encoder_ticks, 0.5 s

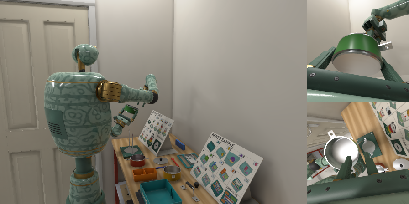R joints 77 11 -55 63 128 -125 -125, 526 -36 1224, -15 38 -91, 58 -71 -39, 32. L joints 20 9 -54 76 -113 -74 -41, 480 26 1181, 67 -17 72, 4 -96 -26, 107. Torso joints 508. Base. Camera -785 -1116 1539, 80 58 -17, 59 -81 0
2924,2177,1423,2768,3503,621,622,32,2281,2147,1433,2918,763,1206,1585,107,508,0,0,2048

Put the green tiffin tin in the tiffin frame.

2858,2153,1427,2774,3409,682,578,32,2281,2147,1433,2918,763,1206,1585,97,508,0,0,2048
